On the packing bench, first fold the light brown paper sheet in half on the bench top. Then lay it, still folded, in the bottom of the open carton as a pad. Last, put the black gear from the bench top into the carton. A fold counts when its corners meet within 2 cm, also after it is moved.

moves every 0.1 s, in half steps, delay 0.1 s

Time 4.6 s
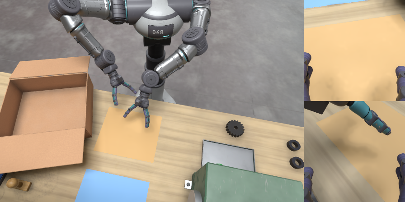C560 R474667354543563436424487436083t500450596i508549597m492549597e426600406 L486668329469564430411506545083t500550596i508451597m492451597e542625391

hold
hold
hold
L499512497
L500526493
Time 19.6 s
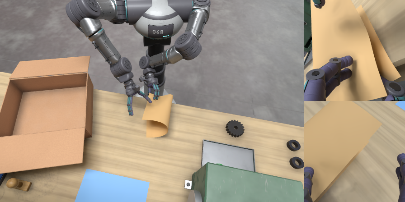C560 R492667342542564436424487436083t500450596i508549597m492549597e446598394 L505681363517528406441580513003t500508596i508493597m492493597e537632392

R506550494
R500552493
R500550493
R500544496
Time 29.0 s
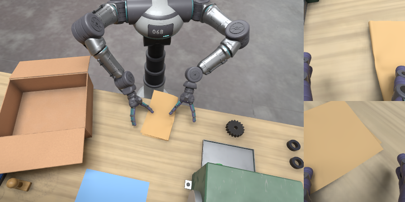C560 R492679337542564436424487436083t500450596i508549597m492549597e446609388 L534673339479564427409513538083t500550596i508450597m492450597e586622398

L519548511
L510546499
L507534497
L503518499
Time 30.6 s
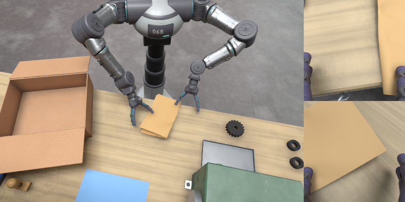C560 R492678337542564436424487436083t500450596i508549597m492549597e446609388 L541681351478564427409513538083t500551596i508450597m492450597e595628404

R500474500
R500460500 L500494500t500499500
R497446501500502500500 L500478500
R484436507500506500500 L500452500
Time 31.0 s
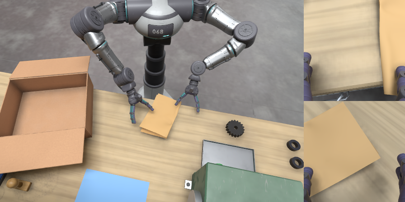C560 R492670337542564436424487437083t500450596i508549597m492549597e446602391 L541680351478565427409513538083t500550596i508450597m492450597e595626405

R468436514499512497500 L500436500
R445444521499520495500 L500442500
R426452526499526495500 L499458502
R420458529499528495500 L500478500
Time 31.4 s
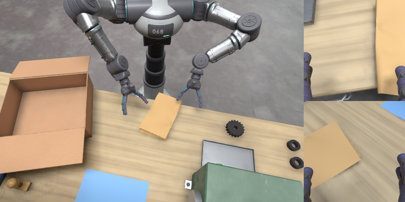C560 R483659341536563431417489446083t500450596i508549597m492549597e443594398 L541669351479565427409513538083t500550596i508450597m492450597e596620406

R420462529497530493500 L500492500
R428466527497526493500
R440470522499522495500
R457478517500516496500
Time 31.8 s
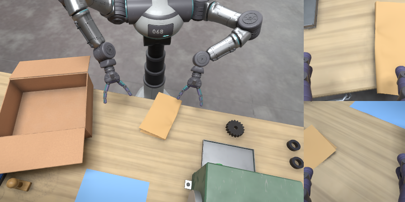C560 R467651346525560424407492463083t500450596i508549597m492549597e434587410 L541667351479565427409513538083t500550596i508450597m492450597e596618406

R472486511501512498500
R485494505
hold
hold
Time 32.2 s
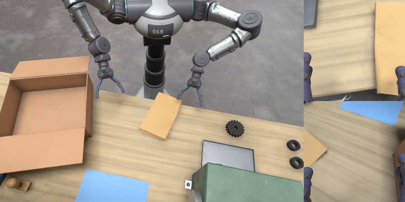C560 R462649348520560423405493470083t500450596i508549597m492549597e432585416 L541667351479565427409513538083t500550596i508450597m492450597e596618406

hold
L492500498500508500500
L484500495502516501500
L476502493503524499500
L472504493503532499500e488494493
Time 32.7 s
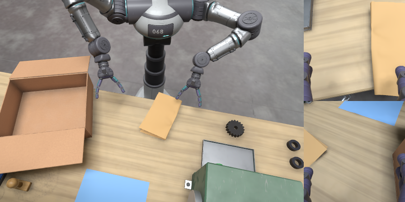C560 R462649348520560423405493470083t500450596i508549597m492549597e432585416 L539668351474565429411513544083t500550596i508450597m492450597e595618406

L467504492503534499500e483490490
L467502492504534500500e479484488
L467502492505534499500
L469504493503534499500
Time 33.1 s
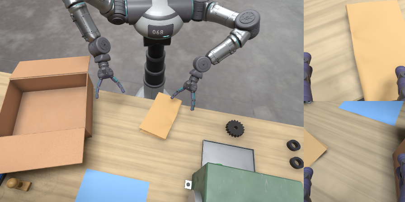C560 R462649348520560423405493470083t500450596i508549597m492549597e432585416 L533668349458567438424512564083t500550596i508450597m492450597e592615404

L469504493503534499500
L467504492504534500500
L469500489503534499500
L470496487502532501500
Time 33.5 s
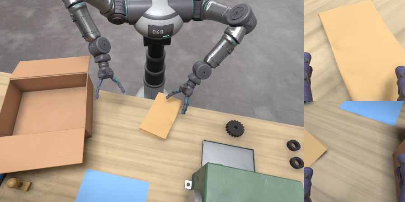C560 R462649348520560423405493470083t500450596i508549597m492549597e432585416 L525670348444569455445510583083t500550596i508450597m492450597e571601399

L470500491504534500500
L471504494504534500500
L469504493503534499500
L467504492503534499500
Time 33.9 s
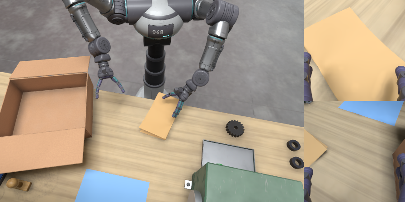C560 R462649348520560423405493470083t500450596i508549597m492549597e432585416 L518670346434570471467508594083t500550596i508450597m492450597e558602396

L467508492505534499500
L467512492504532500500
L474524494503526499500
L481534496501518498500
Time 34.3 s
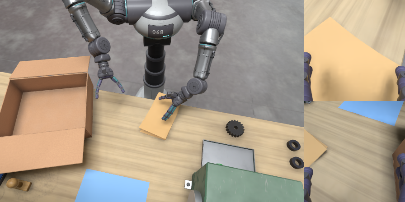C560 R462649348520560423405493470083t500450596i508549597m492549597e432585416 L512671344430571488488506599083t500550596i508450597m492450597e552608393

L491540499500510500500
L497538501
L500534500
L500528500
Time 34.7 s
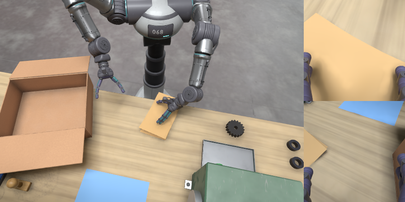C560 R462649348520560423405493470083t500450596i508549597m492549597e432585416 L509679344430571495497505600083t500550596i508450597m492450597e550617391

L500518500
L502508501500498500500
L502508504501490498500
L501508505501480498500
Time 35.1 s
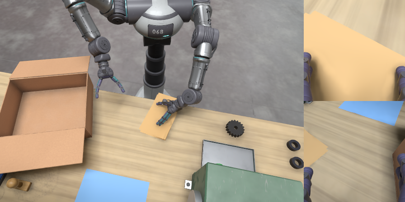C560 R462649348520560423405493470083t500450596i508549597m492549597e432585416 L510682344429570493496505600083t500550596i508450597m492450597e551619391

L503508507500472500500m500501500e504474505
L502508508500466500500
L502508508500464500500
L502508508500464500500m500501500
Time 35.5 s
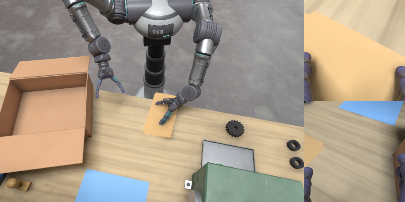C560 R462649348520560423405493470083t500450596i508549597m492549597e432585416 L510682345432570479475505597083t500550596i508450597m492450597e553613392

L502508508498464499500t500500501
L501508510501464498500m500501500
L497512512503464499500t500499501
L497510512502466497500e611592501
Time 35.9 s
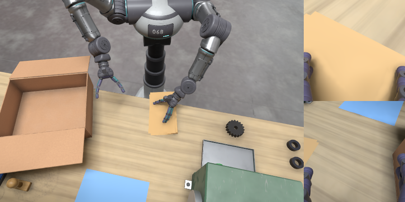C560 R462649348520560423405493470083t500450596i508549597m492549597e432585416 L511682346438570465455505589083t500551596i508450597m492451597e559611392

R501500498 L508508507503466495500
L509508501499462497500m500502501
L506508501498462499500
L505508503498462499500t500499500m500501501
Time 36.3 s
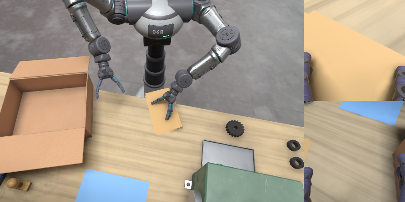C560 R462649348520560423405493470083t500450596i508549597m492549597e432585416 L511682348451571450432505573083t500551596i508450597m492451596e577628393

L502508504499462497500t500498500
L501508505501462498500
L501508505500464500500
L503508507500464500500t500497501m500500501e488522497
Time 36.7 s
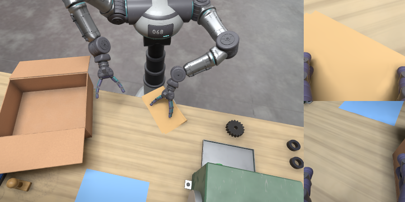C560 R462649348520560423405493470083t500450596i508549597m492549597e432585416 L512682349464571439417505555083t500551595i508450597m492451597e576631393

L503506507500464500500e481522496
L501508505500462500500t500497501m500500501
L501508505500462500500m500501500
L503508507503464499500t500498501
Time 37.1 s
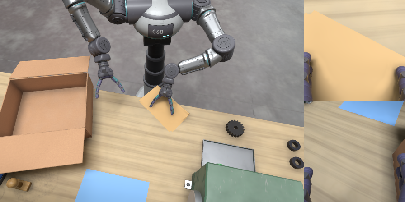C560 R462649348520560423405493470083t500450596i508549597m492549597e432585416 L513682350483570431405505529083t500550596i508450597m492450597e571635392

L503508507503464499500m500501499
L503508507501464498500
L503508507500468500500
L502508504500474500500t500497502
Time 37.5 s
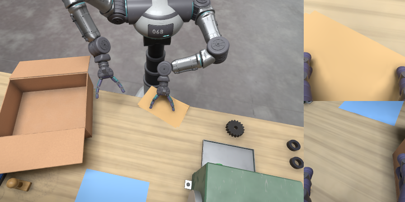C560 R462649348520560423405493470083t500450596i508549597m492549597e432585416 L514682351498571429400505508083t500551595i508450597m492451596e567636391

L502506501501484498500
L502506501501492498500t500496502
Lm500501501
hold
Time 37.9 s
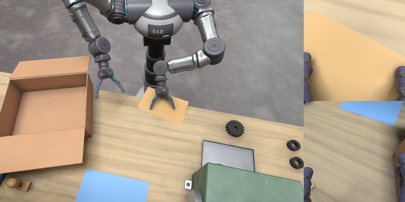C560 R462649348520560423405493470083t500450596i508549597m492549597e432585416 L514682352507571430400505496083t500551596i508450597m492451596e564637391

R503500499498500499500t500502500i500498500m500498500 L501506498
R508502502499506495500t500506500i500495500m500495500 L501494498
R518506506500512488500t500509500i500492500m500492500 L501478498
R529508510499518483500t500510500i500490500m500490500 L503454499
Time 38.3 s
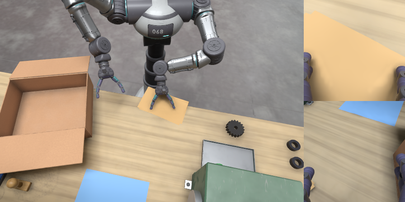C560 R463649349520559422404495471083t500453596i508547597m492547597e432585415 L514682352507571430400505495083t500550596i508450597m492451597e564637391

R536510514498524480500t500510500i500490500m500490500 L508438502t500501500m500499500
R537512515499526478500t500504501i500499500m500499500 L526434506t500502499e536468505
R536512514498526476500t500503501i500498500m500498500 L552440510497498501500t500502499
R536510514498526476500t500496500 L574452516495496501500
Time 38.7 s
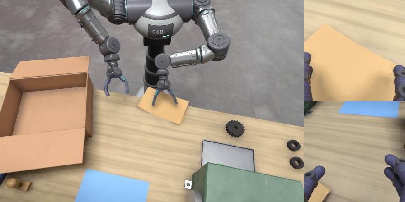C560 R470652351514556418401510489063t500463597i508537597m492537597e434588409 L518669353507571430400506495083t500549597i508450597m492450597e571629392

R535510516498526476500t500500499i500496499m500496499 L590462521493496500500
R533510515497524477500t500503499 L599468522495496501500
R534510513497524477500i500501500m500501500 L599468522495496501500
R534510513499526478500t500505500i500496500m500496500 L599468522495496501500
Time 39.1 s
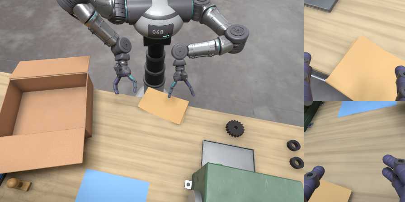C560 R477654354508552415404528508058t500464596i508534596m492534596e438592402 L537661357509568427400504492083t500549596i508450597m492450597e590624401

R532510512500526477500t500499500i500499500m500499500 L599470522493496500500e581494574
R532510512498526476500t500499500 L599470522493496500500e578504584
R531510511497526477500t500501500 L597468521495496501500
R531508511497526477500t500501500 L599468522495496501500
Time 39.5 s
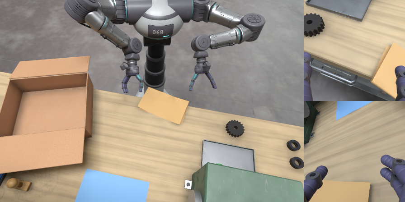C560 R484656357500551414414544525056t500465596i508533597m492533597e447595395 L558654361510564424401503489083t500549596i508450597m492450597e606623418

R530508513498526476500 L599468522493496500500
R531508514498526476500 L599468522493496500500
R531510511499526478500 L597468521495496501500
R531510511499524478500 L591472519495494501500
